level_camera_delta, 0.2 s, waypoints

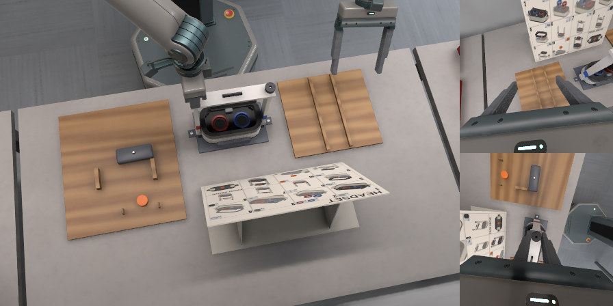R -66 977 446, 0 100 0, -20 0 98, 26. L 349 995 541, 2 82 -58, -100 0 -5, 105. Camera 1218, 2 95 30, 100 -2 0

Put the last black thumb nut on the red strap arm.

R500503501500475500510 L499500500500500500500
